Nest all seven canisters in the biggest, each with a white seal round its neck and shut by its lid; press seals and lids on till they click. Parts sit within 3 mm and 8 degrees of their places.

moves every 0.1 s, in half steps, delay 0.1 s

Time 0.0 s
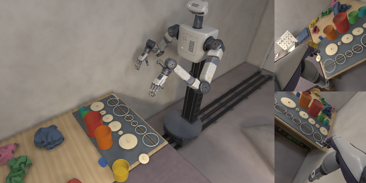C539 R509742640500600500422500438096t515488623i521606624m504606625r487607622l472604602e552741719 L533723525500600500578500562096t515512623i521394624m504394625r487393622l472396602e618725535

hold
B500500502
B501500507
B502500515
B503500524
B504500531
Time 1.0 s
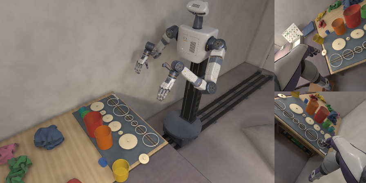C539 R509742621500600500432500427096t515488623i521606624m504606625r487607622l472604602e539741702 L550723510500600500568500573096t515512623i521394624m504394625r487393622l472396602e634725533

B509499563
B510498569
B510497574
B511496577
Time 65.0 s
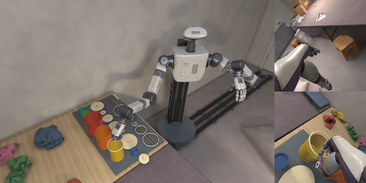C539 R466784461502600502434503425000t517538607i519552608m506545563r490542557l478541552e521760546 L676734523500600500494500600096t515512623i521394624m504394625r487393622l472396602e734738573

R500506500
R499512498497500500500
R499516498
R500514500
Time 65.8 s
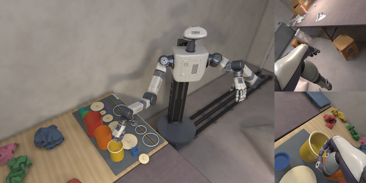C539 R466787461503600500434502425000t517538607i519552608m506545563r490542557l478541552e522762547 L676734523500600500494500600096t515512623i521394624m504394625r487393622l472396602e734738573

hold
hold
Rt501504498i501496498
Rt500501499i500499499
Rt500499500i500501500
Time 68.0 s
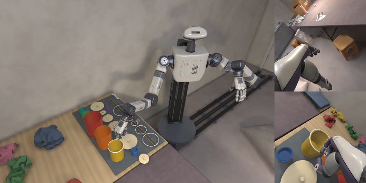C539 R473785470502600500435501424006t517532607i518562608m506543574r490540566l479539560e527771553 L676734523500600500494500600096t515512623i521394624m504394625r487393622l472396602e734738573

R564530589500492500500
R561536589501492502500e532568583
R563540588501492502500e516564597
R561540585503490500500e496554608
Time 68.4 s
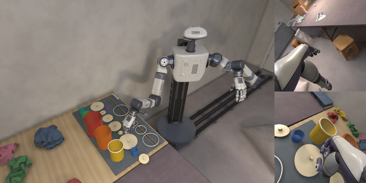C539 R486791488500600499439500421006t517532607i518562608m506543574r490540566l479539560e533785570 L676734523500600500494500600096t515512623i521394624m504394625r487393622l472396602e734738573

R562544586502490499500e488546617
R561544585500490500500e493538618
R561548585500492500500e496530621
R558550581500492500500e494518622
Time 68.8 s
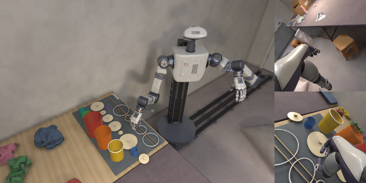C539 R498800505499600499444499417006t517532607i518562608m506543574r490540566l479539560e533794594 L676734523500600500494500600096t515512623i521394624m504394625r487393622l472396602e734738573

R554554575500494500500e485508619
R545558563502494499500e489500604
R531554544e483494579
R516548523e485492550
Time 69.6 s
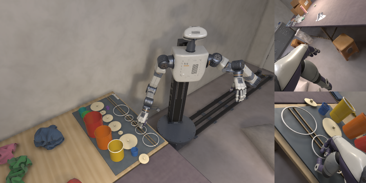C539 R509815519500600500447500415006t517532607i518562608m506543574r490540566l479539560e529793618 L676734523500600500494500600096t515512623i521394624m504394625r487393622l472396602e734738573

R500500500
Rt500505500i500495500
R501504502
R501506502i501495500
Ri501494500
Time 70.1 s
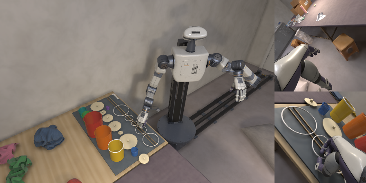C539 R509816519500600500447500415001t517535607i518559608m506543574r490540566l479539560e529793618 L676734523500600500494500600096t515512623i521394624m504394625r487393622l472396602e734738573

R500502500
Rt500501500i500495500
Rt500502500i500497499
Rt500503500
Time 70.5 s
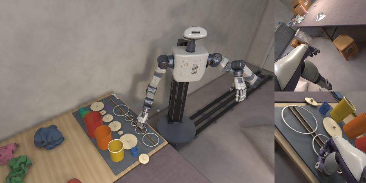C539 R509816519500600500447500415000t517537607i519553608m506543574r490540566l479539560e529793619 L676734523500600500494500600096t515512623i521394624m504394625r487393622l472396602e734738573

Rt500504500
Rt500501499i500498499
Rt501503497i501495497m500500498r500500498l500500498
Ri501494497m500500497r500500497
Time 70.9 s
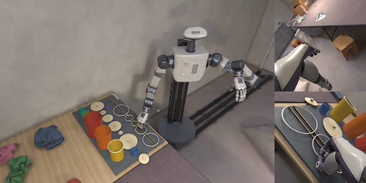C539 R509816519500600500447500415000t517539607i519552608m506543574r490540566l479539560e529793619 L676734523500600500494500600096t515512623i521394624m504394625r487393622l472396602e734738573

R500498500t501504497m500500497r500500497l501500497
R498488501m500500497r500500497
R496474501t501505497m500500497r500500497l501500497
R484458502m500500497r500500497
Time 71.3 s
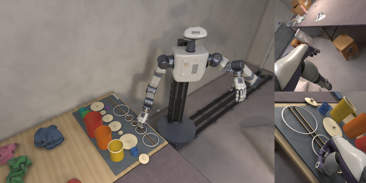C539 R509815519500600500447500415000t517538606i519551608m507543570r490540562l479539556e529793618 L676734523500600500494500600096t515512623i521394624m504394625r487393622l472396602e734738573

R474450501
R472456503m500500497r500501497l500500498
R477468502
R487482502m500500497l500501498
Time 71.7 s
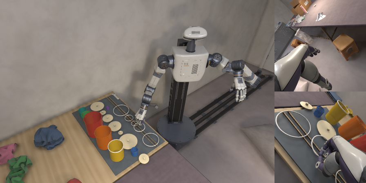C539 R504806520500600500447500415000t517538606i519551608m507544566r490540559l479539553e524792615 L676734523500600500494500600096t515512623i521394624m504394625r487393622l472396602e734738573

hold
Rm500501498r499501499l500501499
hold
hold
Rr500501499l500501499
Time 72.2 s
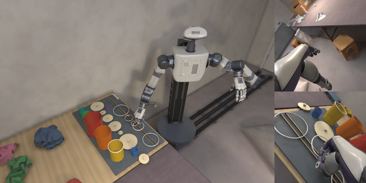C539 R503804520500600500447500415000t517538606i519551608m507545563r490542557l478541552e524792615 L676734523500600500494500600096t515512623i521394624m504394625r487393622l472396602e734738573

R499498498
R492486499
R479470495500502500500
R455452488498506501500
R431440483499512498500
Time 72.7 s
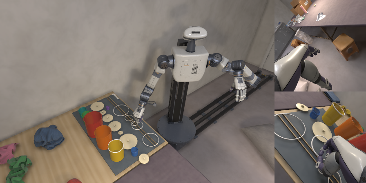C539 R499799519500600500446500416000t517538606i519551608m507545563r490542556l478541551e520791612 L676734523500600500494500600096t515512623i521394624m504394625r487393622l472396602e734738573

R413434481499518498500
R408434485500522500500
R407432488500524500500
R407430490500524500500
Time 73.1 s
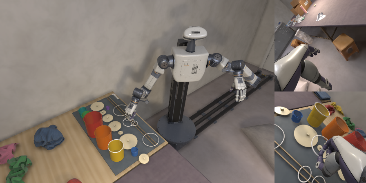C539 R480786516500600499434500425000t517538606i519551608m507545563r490542556l478541551e511786600 L676734523500600500494500600096t515512623i521394624m504394625r487393622l472396602e734738573

R407430493500524500500
R406430499500524500500
R406430503500522500500
R407430508498522501500
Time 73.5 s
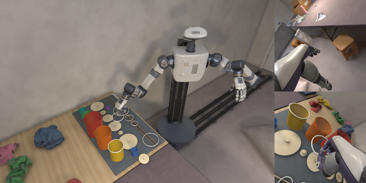C539 R461771516501600499423500436000t517538606i519551608m507545563r490542556l478541551e500777590 L676734523500600500494500600096t515512623i521394624m504394625r487393622l472396602e734738573

R409430511498520501500
R409430514500518500500
R408430519500516500500
R408432522500514500500
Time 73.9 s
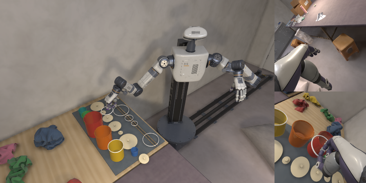C539 R442757519501600499415501447000t517538606i519551608m507545563r490542556l478542551e490765585 L676734523500600500494500600096t515512623i521394624m504394625r487393622l472396602e734738573

R411432527498512501500e450434496
R412432531498510501500
R411434537498508501500
R410436540
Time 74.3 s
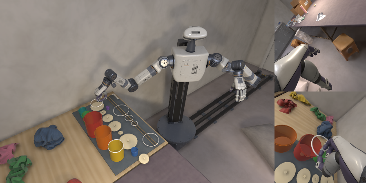C539 R424743525501600498412500453000t517538606i519551608m507545563r490542556l478541551e481752585 L676734523500600500494500600096t515512623i521394624m504394625r487393622l472396602e734738573

R411442544
R409450548
R412476553500498500500
R417508552500494500500
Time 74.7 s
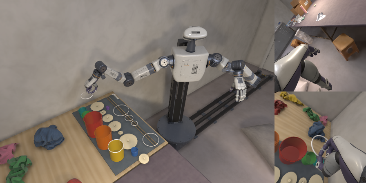C539 R406734535502600498412501453000t517538606i519551608m507545563r490542556l478541551e474738588 L676734523500600500495500600096t515512623i521394624m504394625r487393622l472396602e734738573

R441556538500492500500
R465594523498490501500
R484616509500490500500
R492618503501490502500
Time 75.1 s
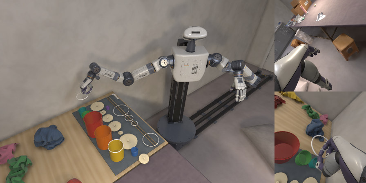C539 R397749541503600497415501448000t517538606i519551608m507545563r490542556l478542551e476744589 L676734523500600500494500600096t515512623i521394624m504394625r487393622l472396602e734738573

R498616501501488502500
R501612502500488500500
R500594500500492500500
R500576500500494500500
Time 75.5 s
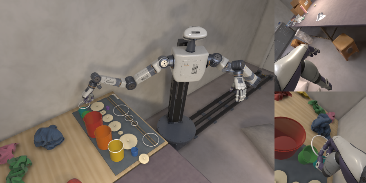C539 R397772541503600498419501441000t517538606i519551608m507545563r490542556l478542551e481755590 L676734523500600500494500600096t515512623i521394624m504394625r487393622l472396602e734738573

R500564500
R500564500500496500500
R500564500500494500500
R500560500
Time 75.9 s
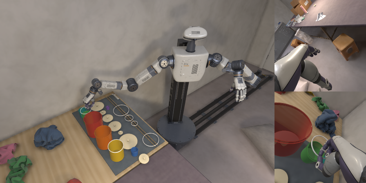C539 R397785541503600498421501439000t517538606i519551608m507545563r490542556l478542551e484760591 L676734523500600500494500600096t515512623i521394624m504394625r487393622l472396602e734738573

R500538500
R500514500
hold
R502500499
hold
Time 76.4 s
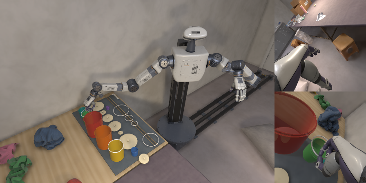C539 R397790541503600498422501438000t517538606i519551608m507545563r490542556l478542551e485761591 L676734523500600500494500600096t515512623i521394624m504394625r487393622l472396602e734738573

hold
R498506501
R497510502500498503500
R497514502
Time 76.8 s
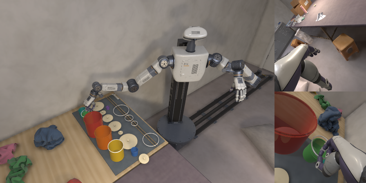C539 R397790541503600498422501438000t517538606i519551608m507545563r490542556l478542551e485761592 L676734523500600500494500600096t515512623i521394624m504394625r487393622l472396602e734738573

R498514501
R500510500
R503504500
R501500502
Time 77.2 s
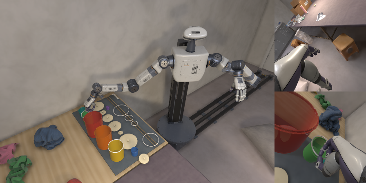C539 R396793541502600498422500437000t517538606i519551608m507545563r490542556l478542551e486762592 L676734523500600500494500600096t515512623i521394624m504394625r487393622l472396602e734738573

R501500502
hold
hold
Rt500502499i500497498
Rt499500500i500499500
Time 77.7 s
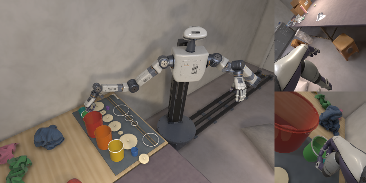C539 R397793542502600498422500437000t517538606i519551608m507545563r490542556l478542551e486762592 L676734523500600500494500600096t515512623i521394624m504394625r487393622l472396602e734738573

Rt500498500i500502500
Rt500495500i499505500
Rt501493500i499511500m500500502r500499502l500499501
Rt500496500m500497504r500497503l500499503
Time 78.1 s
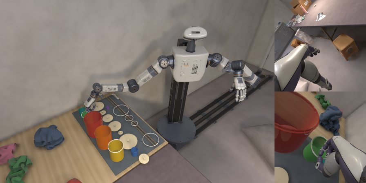C539 R397793542502600498422500437000t517534606i519555608m507545563r490542556l478541551e486762592 L676734523500600500494500600096t515512623i521394624m504394625r487393622l472396602e734738573

Rt500499500m500498507r500499506l501497504
Rm500499507r500500504l501499505
Rm499501506r500499503
Rr500500502l500500503
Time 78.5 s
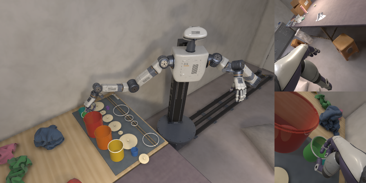C539 R397793542502600498422500437005t517532606i518562608m507542571r490540562l479539556e486762592 L676734523500600500494500600096t515512623i521394624m504394625r487393622l472396602e734738573

Rm500501502r500500502
Rr500500502l500500502
Rr500500502
R500498500
R506486501
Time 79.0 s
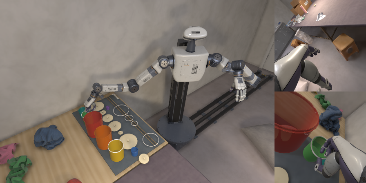C539 R397793542502600498422500437006t517532606i518563608m506543574r490540565l478539559e486762592 L676734523500600500494500600096t515512623i521394624m504394625r487393622l472396602e734738573

R518474502
R550480504
R582496508
R603512510502500499500
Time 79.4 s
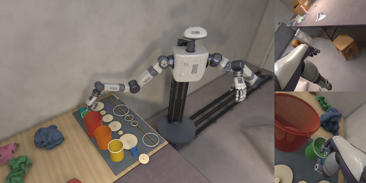C539 R403789542502600498422500437006t517532606i518563608m506543574r490540566l478539559e488765593 L676734523500600500494500600096t515512623i521394624m504394625r487393622l472396602e734738573

R609520511
R611526511502500499500
R611528511
R611530511502500499500
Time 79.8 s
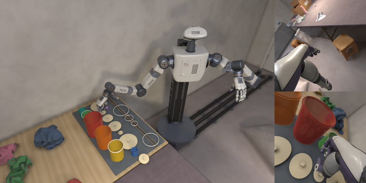C539 R428794544501600498422500438006t517532606i518563608m506543574r490540566l478539559e506783600 L676734523500600500494500600096t515512623i521394624m504394625r487393622l472396602e734738573

R610532510
R610534510503500500500
R610534510
R607532509
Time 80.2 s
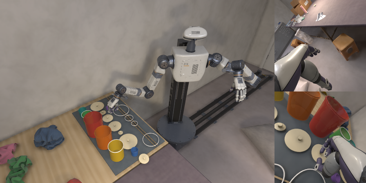C539 R450800546500600499422500438006t517532606i518563608m506543574r490540566l478539559e524792606 L676734523500600500494500600096t515512623i521394624m504394625r487393622l472396602e734738573

R607534509e588524540
R607536509502500499500e571514568
R605534509e546502592
R596534510e530494597
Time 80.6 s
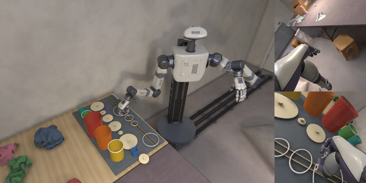C539 R472807548500600500421500438006t517532606i518563608m506543574r490540566l478539559e539795618 L676734523500600500494500600096t515512623i521394624m504394625r487393622l472396602e734738573

R583534509500500500500e519490585
R553536506e503488566
R526534501e488486545
R504522499e485490523
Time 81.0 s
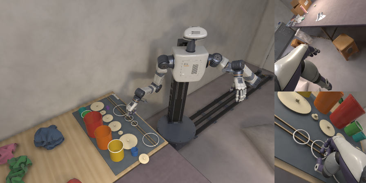C539 R484814549500600500421500438006t517532606i518563608m506543574r490540566l478539559e540793632 L676734523500600500494500600096t515512623i521394624m504394625r487393622l472396602e734738573

hold
hold
hold
R498504501t500505500i500494500e496496508
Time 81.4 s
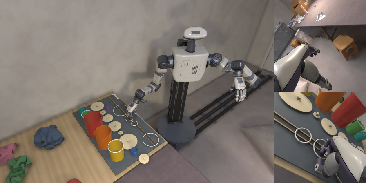C539 R484815549500600500421500438006t517532606i518563608m506543574r490540566l478539559e539792634 L676734523500600500494500600096t515512623i521394624m504394625r487393622l472396602e734738573

R498510504e489492515
Ri500494499
Ri501494499
Ri501495500
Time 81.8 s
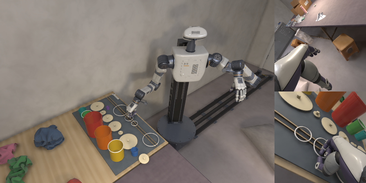C539 R483816549500600500421500438000t517537606i519555608m507543574r490540566l478539559e538791636 L676734523500600500494500600096t515512623i521394624m504394625r487393622l472396602e734738573

Rt500501500i500496500
Rt500503500i500498500
Rt500504500
Rt500505500
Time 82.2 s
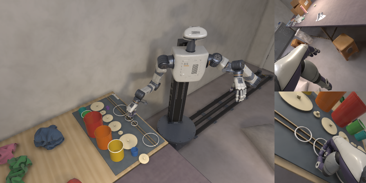C539 R483816549500600500421500438000t517538607i519552608m507543574r490540566l478539559e538791636 L676734523500600500494500600096t515512623i521394624m504394625r487393622l472396602e734738573

Rt501501499i501497498
Rt501503497i501494496m500500497r500501498l501500498
Rr500500497
R497488500t501504497m500500497r500500497l501500497e477492509
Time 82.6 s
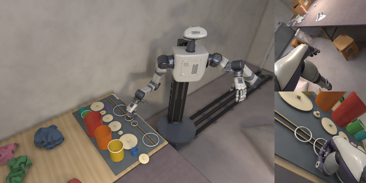C539 R483816549500600500421500438000t517538607i519552608m507544572r490540564l479539558e538791636 L676734523500600500494500600096t515512623i521394624m504394625r487393622l472396602e734738573

R496476501m500500497r500500497e456484517
R488472501m500500497r500500497l500500498e444480518
R481476501i501495497m500500497r500500497l500500498e455484510
R486484500
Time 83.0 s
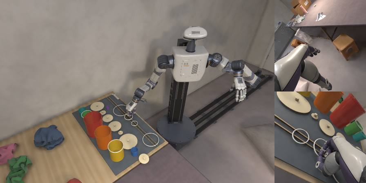C539 R481811549500600500421500438000t517538606i519552608m507544568r490540560l479539555e529788638 L676734523500600500494500600096t515512623i521394624m504394625r487393622l472396602e734738573

Rm500500497r500501497l500501498
hold
Rm500500497l500501498
hold
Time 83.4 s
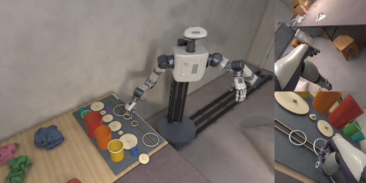C539 R481810549500600500421500438000t518538606i519552608m507544565r490541558l479540553e528788638 L676734523500600500494500600096t515512623i521394624m504394625r487393622l472396602e734738573

R496492498m500501498r499501499l500501499
R489476495
R470460489
R446452482
